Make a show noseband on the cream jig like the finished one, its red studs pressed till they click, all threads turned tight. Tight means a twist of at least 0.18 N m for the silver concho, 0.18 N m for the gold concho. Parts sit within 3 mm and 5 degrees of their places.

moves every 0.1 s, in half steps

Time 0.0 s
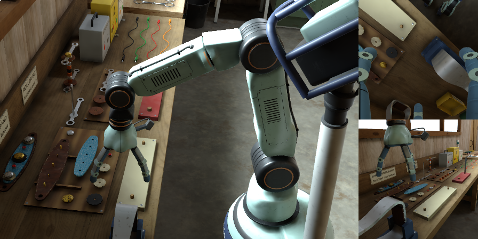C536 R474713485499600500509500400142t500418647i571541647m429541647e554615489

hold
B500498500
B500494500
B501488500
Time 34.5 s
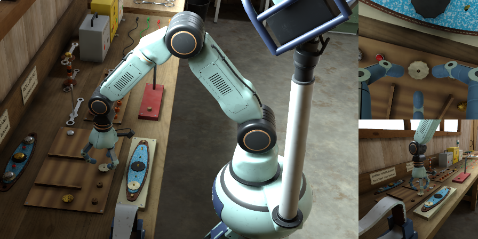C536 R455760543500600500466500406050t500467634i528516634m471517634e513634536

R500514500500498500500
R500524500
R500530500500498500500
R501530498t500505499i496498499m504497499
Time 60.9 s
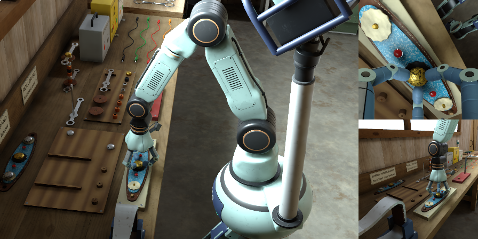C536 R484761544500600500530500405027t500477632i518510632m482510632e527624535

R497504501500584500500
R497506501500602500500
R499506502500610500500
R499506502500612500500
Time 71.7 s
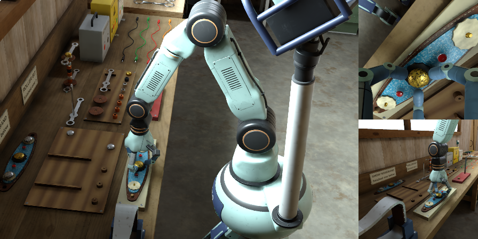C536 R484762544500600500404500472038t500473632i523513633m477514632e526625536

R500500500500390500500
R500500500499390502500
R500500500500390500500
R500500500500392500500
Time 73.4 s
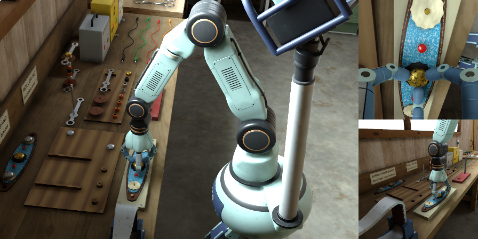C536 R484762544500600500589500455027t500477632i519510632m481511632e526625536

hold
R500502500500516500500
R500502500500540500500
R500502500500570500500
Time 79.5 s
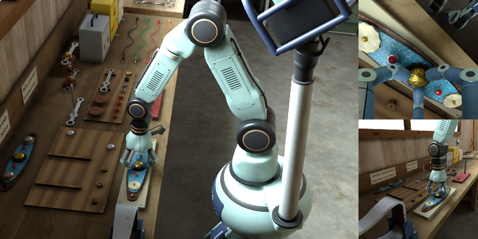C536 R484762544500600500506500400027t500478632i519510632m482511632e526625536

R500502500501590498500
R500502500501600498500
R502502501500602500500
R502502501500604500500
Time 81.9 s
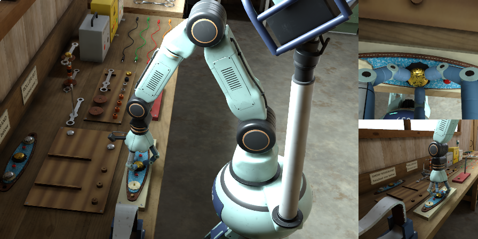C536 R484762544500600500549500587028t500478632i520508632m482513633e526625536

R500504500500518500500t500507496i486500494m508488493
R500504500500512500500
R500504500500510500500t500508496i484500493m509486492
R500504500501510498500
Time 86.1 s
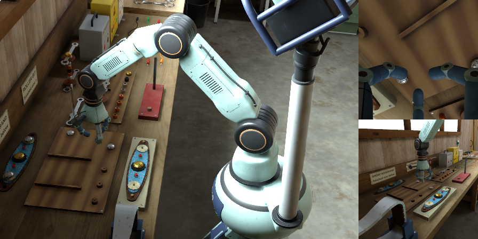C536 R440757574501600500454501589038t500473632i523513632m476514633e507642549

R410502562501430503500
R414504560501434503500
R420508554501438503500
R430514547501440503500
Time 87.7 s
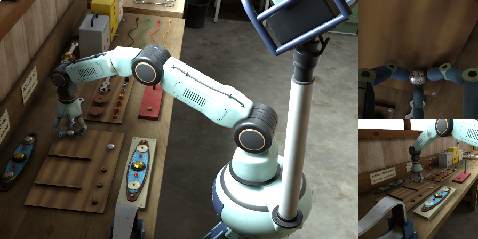C536 R416768590500600500405500531030t500477632i520512632m480512633e491673561

R500508500t500503500i496498500m505497499
Rt500503500i496498500m505497500
Ri496498500
Rt500501500i496498500m500499500
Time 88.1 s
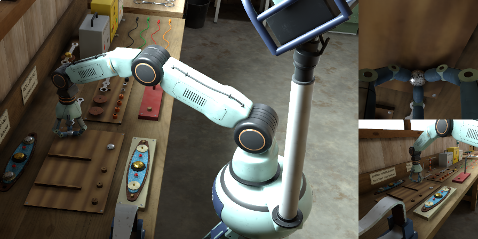C536 R416769590500600501405500531024t500479633i517510633m484509633e491674561

Rt500500499i498499499m502499498
Rt500503497i495497496m506496495
R500498500t500505497i494496495m508496495
R500484500t500503498i496498497m505498497
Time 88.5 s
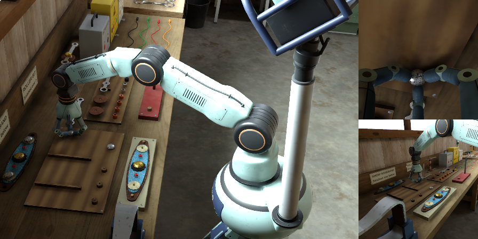C536 R416768590500600500405500531022t500479632i516509632m485509632e491673561

R503466499498496499500t500502499i497499498m504498498
R512440496498476499500t500503499i496499498
R527424489500454500500i495498497m504497497
R560438475500438500500t500504498m505496497
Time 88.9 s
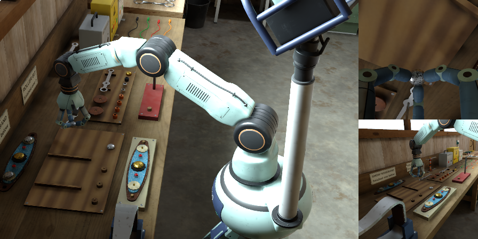C536 R420756588500600500400500507021t500479632i516509632m485509632e494664559

R592462463500428500500i494497496m506496496
R607484456500422500500t500505497i493497496m506495496
R612494455498418499500i492496495m507495495
R610500456499416497500t500506497m508494495
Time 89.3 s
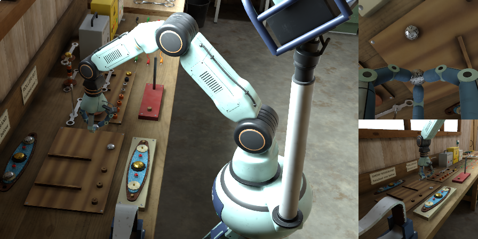C536 R444752579499600500414499450021t500479632i516509632m485509632e508642552

R610500456499414497500
R610500456498416499500
R610500456498416499500
R603504458499418497500
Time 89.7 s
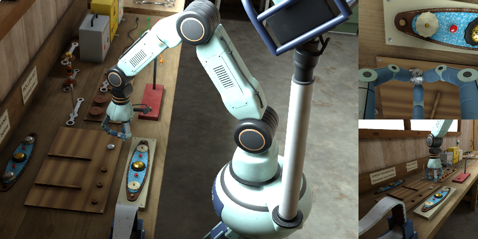C536 R468753570499600500460500408021t500479632i516509632m485509632e522629546

R590508464499424497500
R567510473499430497500
R543512483500438500500
R520508492500464500500
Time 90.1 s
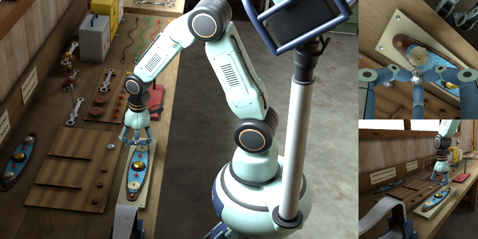C536 R481755565499600500508500400021t500479632i516509632m485509632e529624543

R506502499499488497500
Rt500505497i493497496m506495496
Rt500504498i494498497m504495497
R502500501
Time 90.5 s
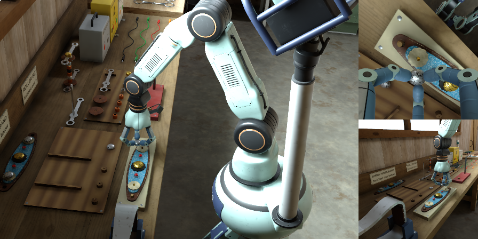C536 R481755565500600500510500401021t500479632i516509632m485509632e529624543

R509504504
R515508510t500504497
R517516511
R517522511
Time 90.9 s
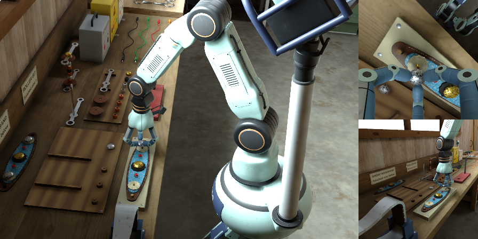C536 R484758567500600500510500401021t500479632i516509632m485508632e529624544

R512522508
R505516503
R500512500
R498512499
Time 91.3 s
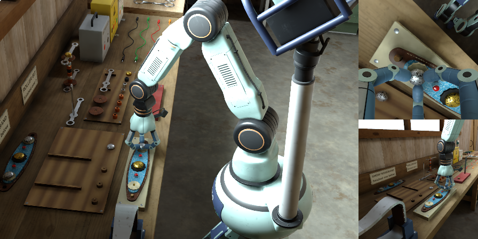C536 R485761567501600500510500401021t500479632i516509632m485508632e526626545

hold
hold
R500502500500528500500t500505498i495497497
R500502500502558501500t500506497i493496496m507495496
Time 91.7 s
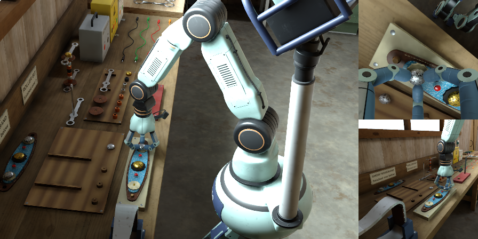C536 R485761567500600500496500400021t500479632i516509632m485508632e526626546

R499502502502584501500t500507496i492495494m508494494
R499502502500602500500t500508496i490495494m509493494
R499502502500610500500
R502502501500614500500
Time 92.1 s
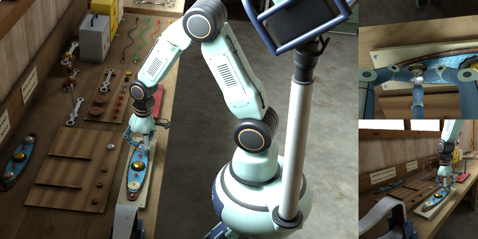C536 R485761568500600500429500430021t500479632i516508632m485508632e526626546

R502502501500614500500
R502502501500612500500
R502502501500612500500
R502502501500612500500
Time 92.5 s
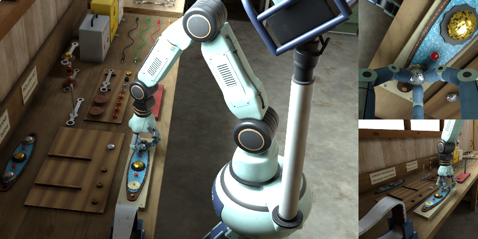C536 R485761568500600500400500507021t500479632i516509632m485508632e526626546

R502502501500612500500
R502502501500612500500
R503502499500614500500
R501502498500614500500
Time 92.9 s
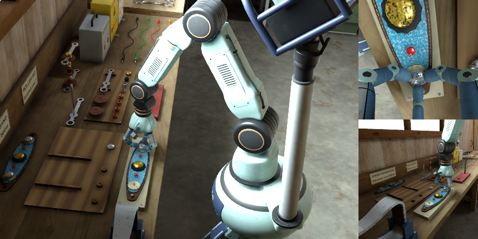C536 R485762568500600500438499579021t500479632i516509632m485508632e526626546

R501502498500614500500
R501502498500614500500
R501502498500614500500
R501502498500616500500
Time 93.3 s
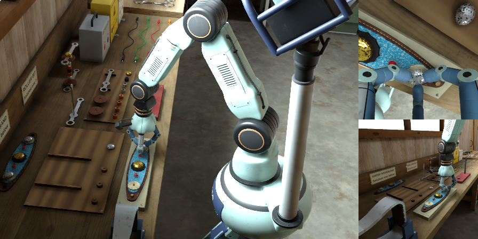C536 R485762568500600500518500598021t500479632i516509632m485508632e526626546

R501502498500614500500
R499502497500614500500i491494493m509492493
R499502497500612500500
R499502497500614500500
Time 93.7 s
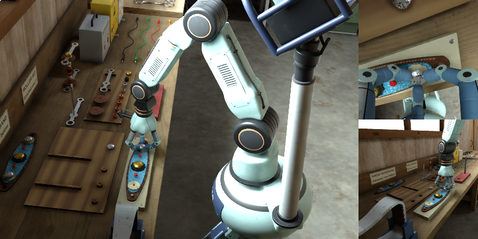C536 R486762568500600500585500552021t500479632i516509632m485508632e526626546

R499502497500612500500
R499504497501610498500t500506496i493495495m507494495
R498502499501594498500t500502499i497498499m502498499
R498502499500568500500t500499500i501501500m499500500
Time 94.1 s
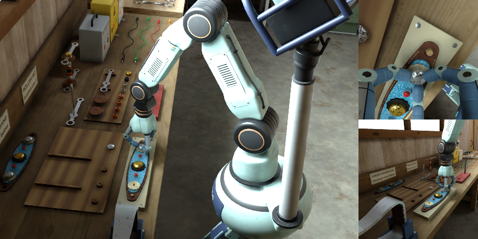C536 R485762568500600500598500481021t500479632i516509632m485508632e526626546

R498502499500514500500t500497500i503502500m497502500
R500502500500460500500t500495500i504502500m496502500
R500502500500422500500t500497500
R500500500500400500500i503502500m496502500
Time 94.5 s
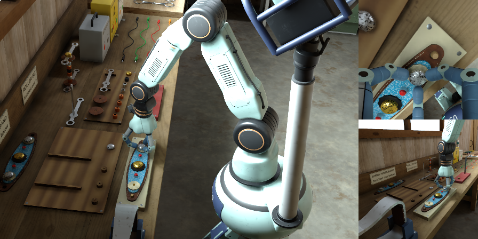C536 R485762568500600500599500516029t500475632i520510632m482510632e526626546

R499500502500394500500t500500501i502501501
R499500502498390499500i501501501m498502501
R499500502498390499500
R500500500499392502500
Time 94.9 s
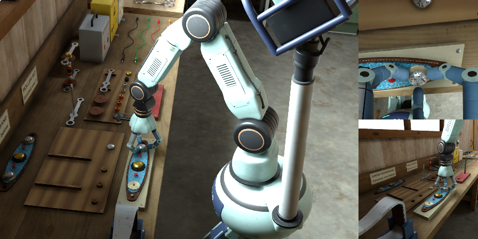C536 R485762568500600500555500584032t500475633i521512633m479512633e526626546

R500500500499390502500
R500500500500390500500
R500500500500392500500
R500500500500392500500
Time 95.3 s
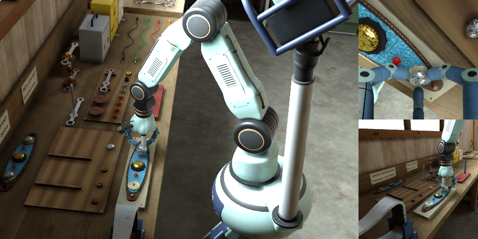C536 R485762568500600500475500597033t500475633i521512633m479512633e526626546

R500500500500390500500
R500500500498392499500
R500500500498390499500
R500500500500394500500
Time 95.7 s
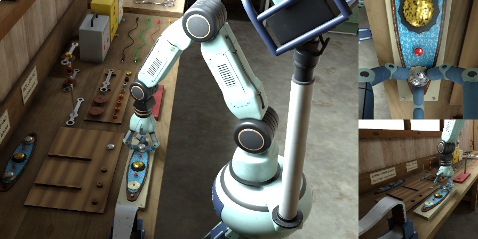C536 R485762568500600500412500548033t500475633i521512633m479512633e526626546

R500500500500394500500
R500500500500392500500
R500500500499388502500
R500500500500388500500
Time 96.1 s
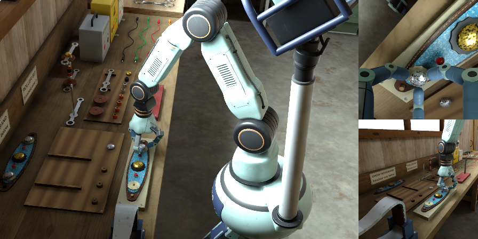C536 R485762568500600500405500468033t500475633i521512633m479512633e526626546

R500500500500392500500
R498500499498394499500
R500500500500392500500
R500500500500390500500
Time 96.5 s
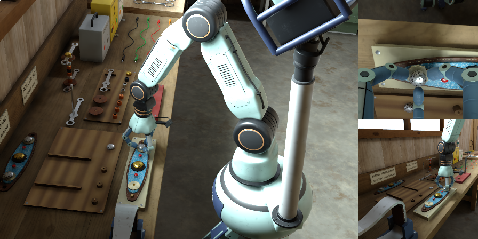C536 R485762568500600500459500409033t500475633i521512633m479512633e526626546

R500500500500390500500
R500500500500390500500
R500500500500390500500
R500500500500394500500t500506500i495498500m504497500
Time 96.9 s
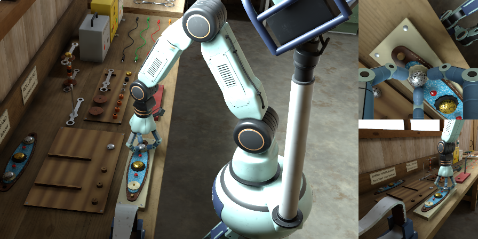C536 R485762568500600500538500408032t500475633i521512633m479512633e526626546

R500500500500408500500
R500500500500430500500i495498500m505497500
R500500500500460500500t500499500i495497500m505497500
Rt500499499i499499499m501500499
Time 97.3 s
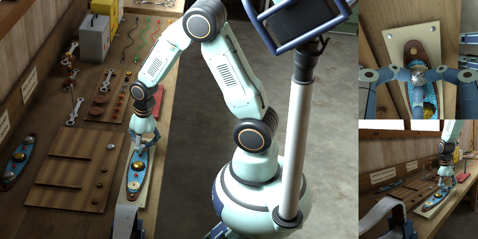C536 R485762568500600500573500432023t500479633i516510633m483509634e526626546

Rt500503498i496497497m505498497
Ri496497496m505498496
R500502500500504500500i495497497
R500500500500528500500
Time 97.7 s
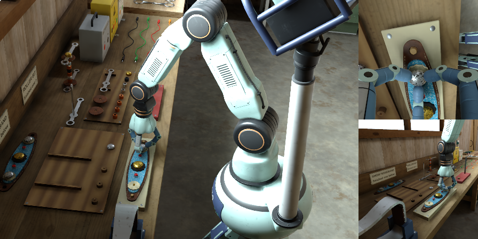C536 R485762568500600500571500430022t500480632i516509632m484509632e526626546

R500500500500554500500
R500502500500582500500m504497498
R500502500500600500500
R500502500500608500500
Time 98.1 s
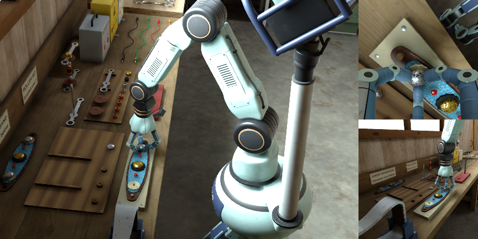C536 R485762568500600500515500401021t500480632i516509632m484509632e526626546

R500502500500612500500
R502502501500610500500
R502502501500608500500
R500502500500610500500
